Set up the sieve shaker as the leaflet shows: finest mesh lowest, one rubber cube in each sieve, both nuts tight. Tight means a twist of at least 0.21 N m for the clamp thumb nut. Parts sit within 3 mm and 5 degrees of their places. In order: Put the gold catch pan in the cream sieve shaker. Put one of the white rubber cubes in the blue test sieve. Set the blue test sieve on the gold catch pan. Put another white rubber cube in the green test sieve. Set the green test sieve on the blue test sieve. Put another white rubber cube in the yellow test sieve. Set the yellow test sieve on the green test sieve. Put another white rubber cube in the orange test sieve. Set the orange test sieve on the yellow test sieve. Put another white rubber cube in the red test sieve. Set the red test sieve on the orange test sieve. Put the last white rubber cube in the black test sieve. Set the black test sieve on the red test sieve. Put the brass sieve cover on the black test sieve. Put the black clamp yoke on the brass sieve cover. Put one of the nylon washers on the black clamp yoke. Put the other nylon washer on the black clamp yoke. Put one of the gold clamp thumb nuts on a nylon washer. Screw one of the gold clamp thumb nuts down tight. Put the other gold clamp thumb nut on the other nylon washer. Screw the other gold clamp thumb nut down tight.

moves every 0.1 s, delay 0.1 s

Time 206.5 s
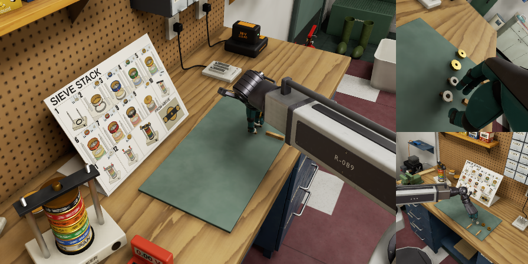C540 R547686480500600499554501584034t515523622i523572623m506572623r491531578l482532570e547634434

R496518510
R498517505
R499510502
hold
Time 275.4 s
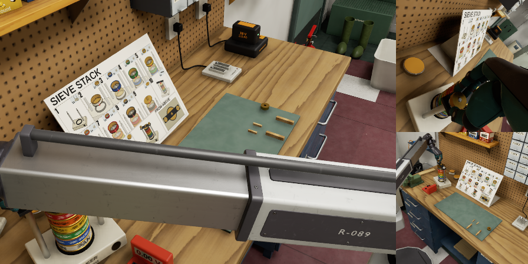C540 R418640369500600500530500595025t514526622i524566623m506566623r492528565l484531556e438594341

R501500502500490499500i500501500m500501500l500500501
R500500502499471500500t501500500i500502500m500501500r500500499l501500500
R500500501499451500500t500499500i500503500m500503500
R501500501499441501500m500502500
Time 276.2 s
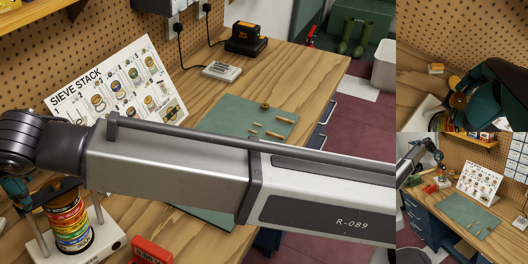C540 R418641369502600499417502555031t515524621i524570623m506569623r492528567l483531557e467595354

R501499501498439502500r500502506l499501509
R500499501498439502500i500501500r499502506l500500506
R500499501498438502500r499502506l500500503
R500499501498438501500l500500505
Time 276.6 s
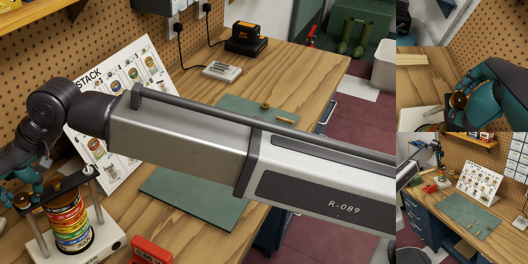C540 R418640368501600501402501482032t515524622i524571623m506571623r492530574l483531565e469595368

R500499502498442500500t500503500i500498500m500499500r500501504l500502506
R500499502498464500500t500506500i500495500m500496500
R500499501498488500500
R501499501498503500500t500501500i500496500m500496500
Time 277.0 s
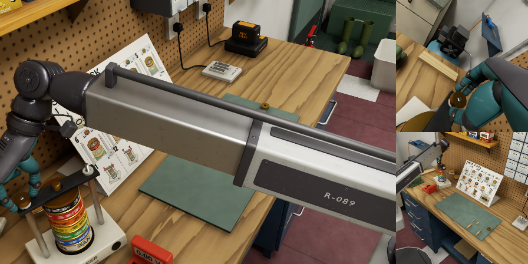C540 R418640368500600500433500426026t515526623i524567623m506568623r491531579l482532570e457595384

R500499501499511500500t501504499i500499500m501500500r500500499
R500500501500529499500t501508497i499498499m500498499r500499497l500499499
R500500501500549499500t502513496i499495499m500496498r500499496l501499496
R500500501501560500500t502513496r500499496
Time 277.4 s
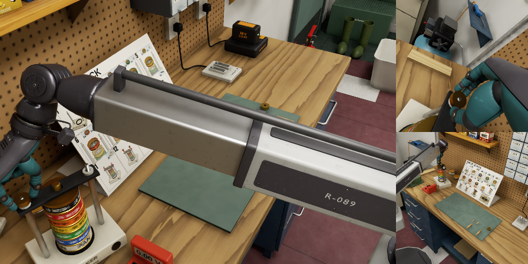C540 R418641369502600499414501449025t514528622i524567623m506567622r491531578l482532569e461595381

R500499501501562501500i499494499m500496499r500499496l502499496
R500499500501562501500t503512497r500499496l501499496
R499499501502562500500r500499496
R499499501502562500500r500499496l501499496
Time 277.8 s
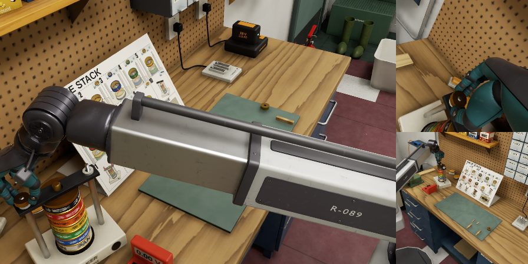C540 R418641369501600498410502544024t514528622i523567623m506567622r492530573l483531563e469595357

R499499502502563500500r500499496l501500496
R500499502502563500500
R500499502502562499500r500499496l500500498
R500499502501562499500
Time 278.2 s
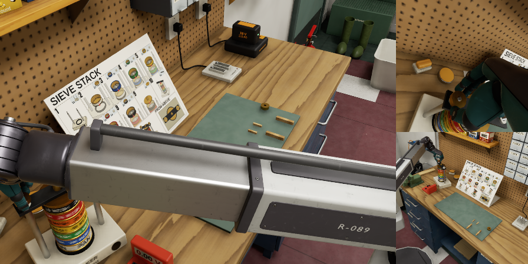C540 R419641369500600498478501598024t514528622i523566623m506566622r492529569l484530559e453595342

R500499502501558499500t502510497i500496499m500497499l500500499
R500499502501536498500t501503499i500499500m500499500r500501500
R500499502501511498500t500499500i500501500m500501500r500501502l500500501
R500499503500497499500
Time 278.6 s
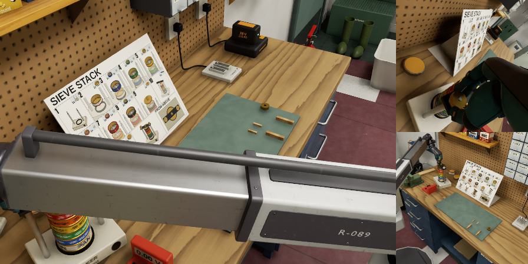C540 R419641369500600499530501595026t513526622i524567623m507567623r492529568l483530558e439594341

R500499502500490499500i500501500m500501500r500500501
R499500502499472500500t501500500i500502500m500502500
R500500501499452500500t501499500i500503500m500503500
R501499501500442501500
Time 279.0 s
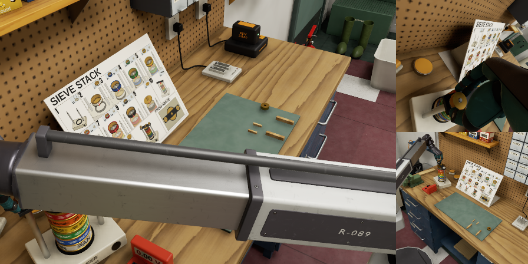C540 R418641369501600499502501600029t514525622i524568623m506568622r492529570l483530559e443594341

R501499500500440501500t500498499
R500500500499439501500t500499499
R500500501499439501500r500501503l500500502
R500499501499439502500t500501500i500501500m500501500r500502504l499501508
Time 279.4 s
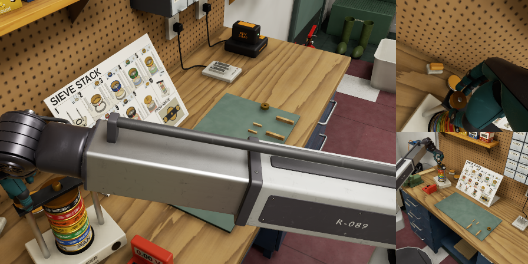C540 R418641369502600500425502566032t515523622i523570623m506570622r492529570l483530559e463595349

R500498501498444502500i500499500m500499500r499502508l499502511
R500498501498465502500t500505500i500496500m500496500
R500499501499489501500
R501500501499503501500t500504500i500495500m500496500l500501502
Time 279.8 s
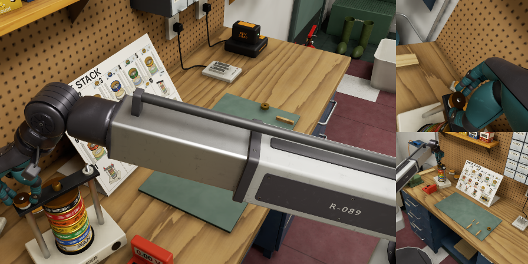C540 R418640369501600500400501509028t515525622i523568623m506568622r491531578l482532569e470595364

R500500501499510500500i500499500m500501500r500500499
R500500502500529500500t501507498i500498499m500499499r500499497l501500499
R500501501500548499500t502511497i499496499m500496499r500499496l501499496
R500500501500558500500i499495499m500496499r500499496l502499496
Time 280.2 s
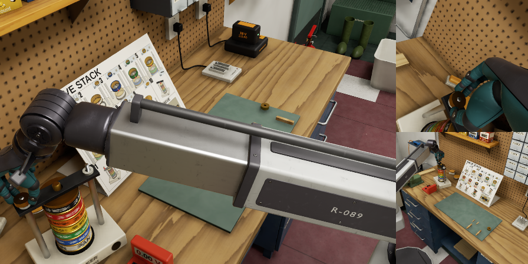C540 R419641369501600499411501546024t513528621i524567623m507567622r491531577l482532568e468595356

R499500501501561500500t504511497i499494499m499495499r500499496l502499496
R499500502502562499500i499493499m499495498r500499496l502500496
R499499502501562499500r500499496l501499496
R499499502501561499500t504512497m500496499r500499496l501499496
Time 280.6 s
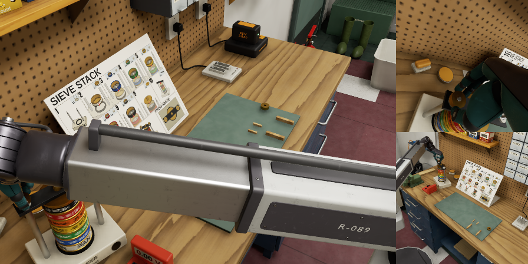C540 R419641369500600498469502595023t513528622i524566623m506565622r491530573l484531563e458595345

R500499502501557499500t504509498i499496499m500498500l501500498
R500499502501535499500t502503500i500499500m500499500r500500501l500501501
R500500502501512498500t501500500i500501500m500500499
R500500502500500499500t500499500m500501500l500500502
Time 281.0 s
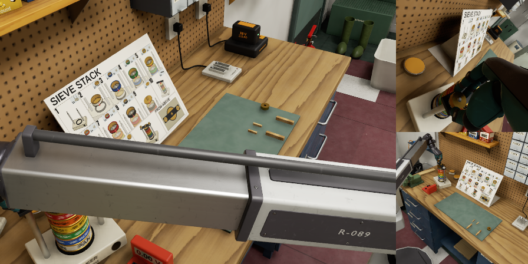C540 R418640369499600499531501595024t512527622i524566623m506566622r491529572l484531561e439594341

R500500502i500501500m500501500
Rt501499500i500502500m500502500l500500501
Rt501498500i500503500m500502500
Rm500502500
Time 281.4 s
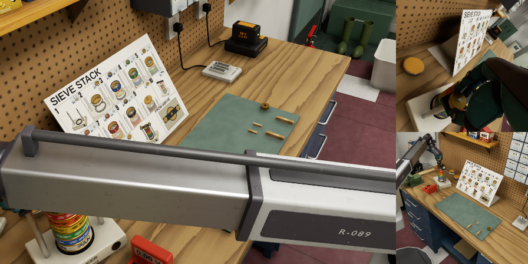C540 R419640369500600499530501595029t513524622i524568623m506567622r491529573l484531563e439594341

R500500501500495499500
R500500501500476499500t501500500i500501500m500501500r500501501l500500502
R499499500500457500500i500501500m500502500r500501503l499501504
R500499500500447501500t501501500i500501500l499501504
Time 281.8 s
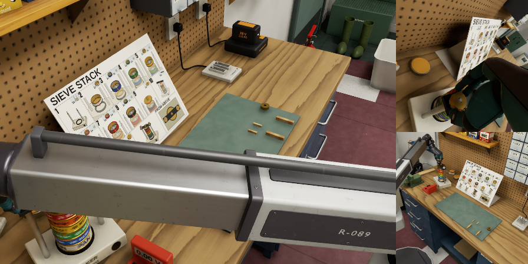C540 R418641369501600499499501600031t513524622i524570623m506569622r491530574l483531564e446595341

R500499500500445501500t501500500r500501503l499501504
R501499500499445501500t501500500
R501499500499445501500m501501501l500501502
R501499501499445501500l500501503
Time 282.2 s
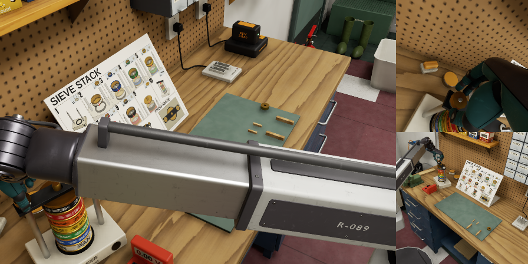C540 R418641368502600500428501569032t514524622i524571623m506571622r491531577l482532568e464595349

R500499501499445501500
R500499501498445501500
R500499502498445501500
R500499502498445501500
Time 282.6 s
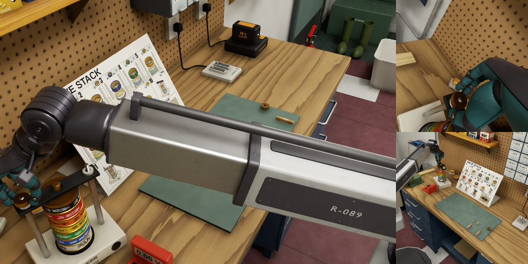C540 R418640368502600501400502508032t515524622i524571623m507571623r491531578l482532570e469595362

R500499502498450501500t500502500i500498500m500497500
R500499501498469501500t500505500i500495500m500494500
Ri500495500
Rt501500500i500495500m500494500
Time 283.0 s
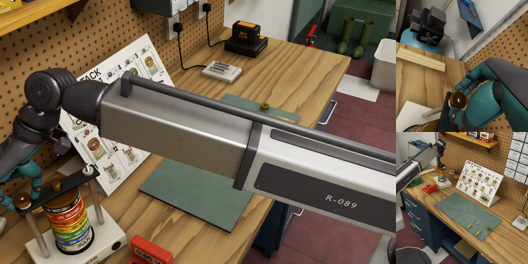C540 R418640368500600501412500452026t515526622i524567623m507567623r491531578l482532570e464595377

Rt500499500i500495500m500499500
Rt501506499i500498500m499497499
Rt501512497i499497499m499496498r500499496l501499498
Rt501515496i499496499m499493497l501499496
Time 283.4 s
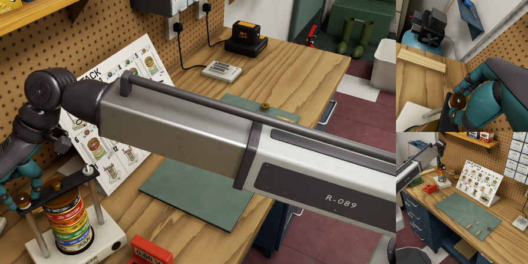C540 R418640368500600500412500453025t515526622i524565623m506566623r491531578l482532570e464595378

Ri499495498r500499496l502499496
Rt501514496i499494498m500492497r500499496l502499496
Ri499494499r500499496l501500496
Rr500499496l501499496
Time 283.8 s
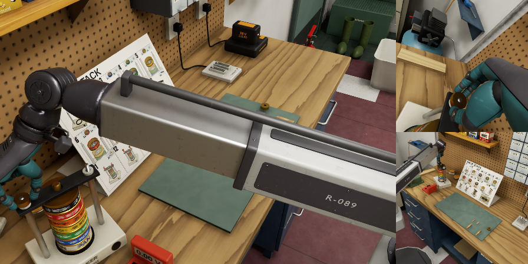C540 R418640368500600500412500453023t515527622i523564623m506565623r492530573l484531564e464595378

Rr500499496l501499496
R500499502500502500500t501517495i499492498m500491497r500499496l500500497
R500500502500510500500t502527490i498487497m499486495r500499496
R500500502500519500500t503530487i498485495m499484493r500499496l500501499
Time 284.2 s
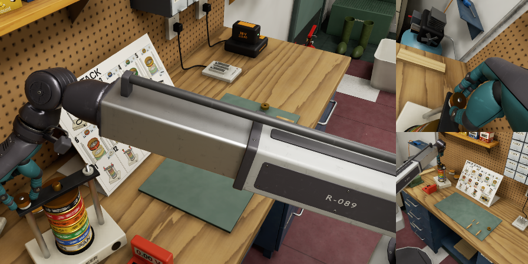C540 R418640368500600500411500455023t515527622i524564623m506565623r492529569l484530560e464595377

R500499503500523500500t504531487i498485496m499484493r500500496l500501498
R500499503500524500500m500484493
R500499502500524500500r500500497
R500499502501524500500
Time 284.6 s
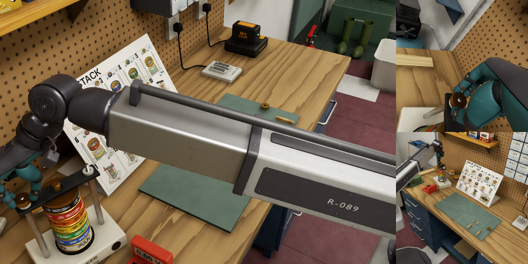C540 R418640368501600499400501490021t511528622i525563623m506565623r492528566l483531557e469595369

R500500502501524500500t508530487m499483493r500500497
R500500503501523500500
R500499503500523500500
R500499503500522500500
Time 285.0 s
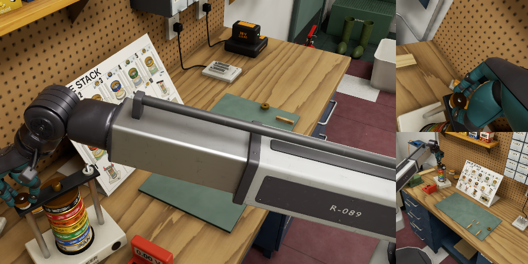C540 R418640368500600499403500524020t511529622i525563623m506565623r492528564l483531557e470595361

R500499503501517500500t510530487r500501498
R500499502501512500500
R500500502500509500500t512531487i496485496
R500500503500508500500
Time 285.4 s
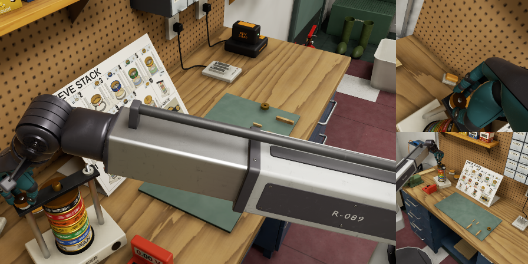C540 R418640368500600500409500542020t510528622i525562623m506565623r492529564l483531556e469595357

R500500501500498500500
Rt513531486
hold
hold
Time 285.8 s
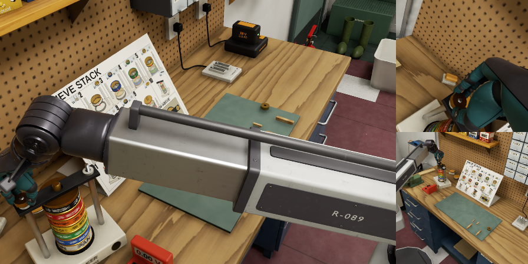C540 R418640368499600500409499540020t511528622i524562623m506564623r492529564l483531556e470595357

Rt514532486
Rt510521493i498490498m500489496r500500499
Rt502505499i499498500m500497499r500500499
Rt499500500i500501500m500501500r499500500l499500500
Rt499500500r499500500l500500499
Rt500500499i500501500m500501499r500500499l501500500
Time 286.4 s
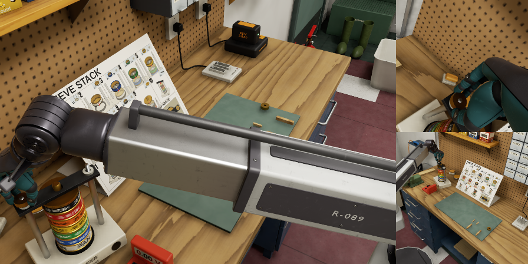C540 R418640368500600500409500540025t510526622i525564623m506566623r492529564l482531556e469595357

Rt501499499r501500500l501500500
Rt501497499i499503500m500503500
Rt503494500i499509500m500507500r500500504l500500502
Rt503496500i499511499r499501509l500500505
Rt503498501i500507499m500504500l500500507
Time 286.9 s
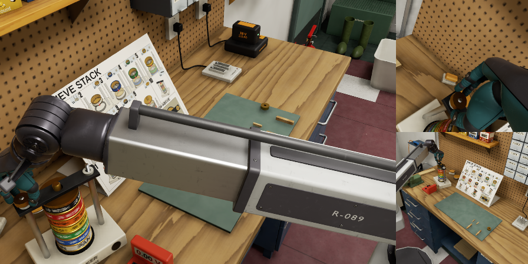C540 R418640368500600500409500541036t512521622i524572623m506572623r492529568l483531558e469595357

Rt502501501i500501500m501500500r499502509l500500510
Rt502501500r499502506l499501509
R500496502t501498500i500502500m500503500
R501486502500500499500t501495500i500505500m500505500
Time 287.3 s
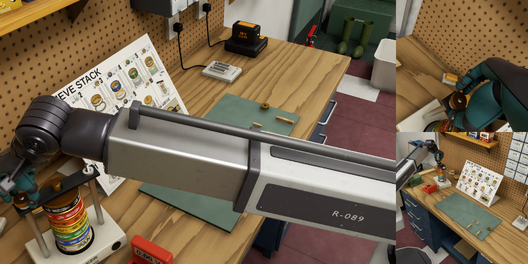C540 R418640368500600500409500541036t514522622i524573623m507573623r491531577l482532568e469595357

R503478503m500505500r500500501l500501502
R507476505
R509480506
R506489505
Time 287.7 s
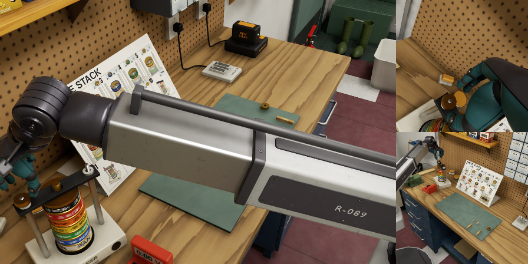C540 R420632370500600500409500541046t515517622i524578623m506578623r491531578l482533570e470589358

hold
hold
hold
hold
R509500510t500501500i500499500m500499500
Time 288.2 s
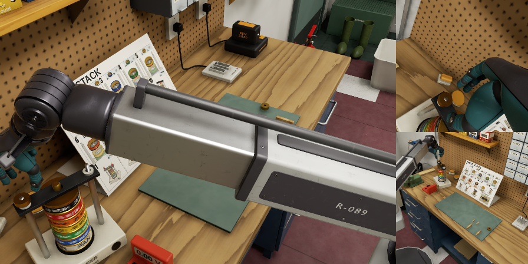C540 R421630370501600500409501541046t515517622i524578623m506578623r491531578l482533570e471586358

R518500520
R529500531500499500500
R535501538
R538502542500499500500
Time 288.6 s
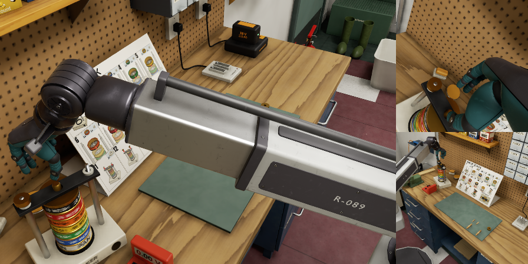C540 R432631381500600500408500540045t515518622i524577623m506577623r491531578l482533570e482587368

R538503542500499500500
R538505542
R539507542500499499500
R539509542500499499500
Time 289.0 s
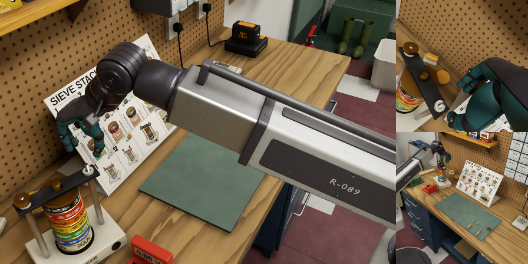C540 R446632396500600500408500539045t515518622i524577623m506577623r491531578l482533570e493589378

R538510542500499500500
R538512542500499500500
R538514541500499499500
R538516541500499499500
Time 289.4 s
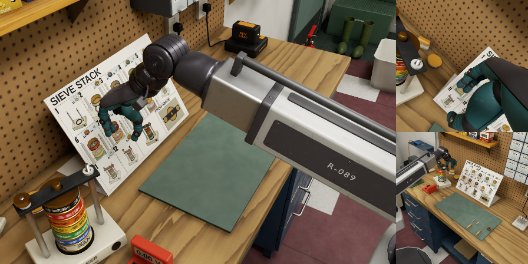C540 R462637413500600500407500537045t515518622i524577623m506577623r491531578l482533570e508592392

R537517541
R537517541500499500500
R537518540
R537518540501499499500
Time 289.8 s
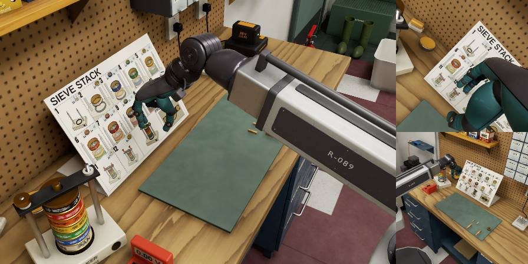C540 R480645431499600499406500535045t515518622i524577623m506577623r491531578l482533570e526600409

R537518540501499499500
R536517540
R537517540500499500500
R537518539
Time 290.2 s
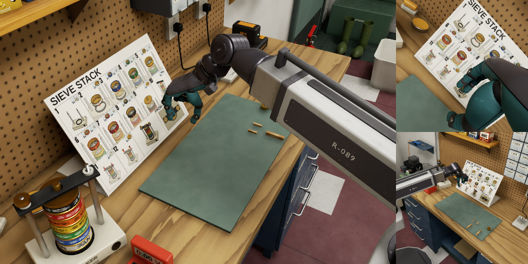C540 R496652448499600500406500534045t515518622i524577623m506577623r491531578l482533570e538606423

R537518540500499499500
R536518540
R536517540
R537518540501499500500
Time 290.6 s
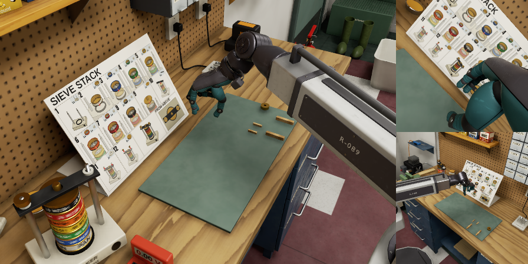C540 R512660464500600499405500533045t515518622i524577623m506577623r491531578l482533570e551612437

R537518540
R536518539500499499500
R536518539500499499500
R536518540
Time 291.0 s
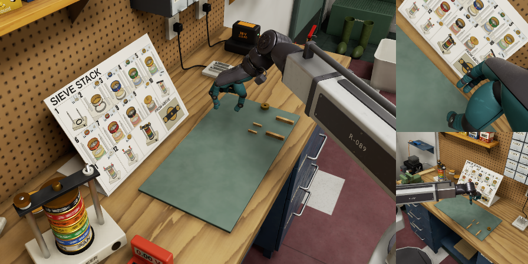C540 R528667481500600500405500531045t515518622i524577623m506577623r491531578l482533570e563618452

R536518539500499500500
R536518539
R537518540501499499500
R536517539501499499500
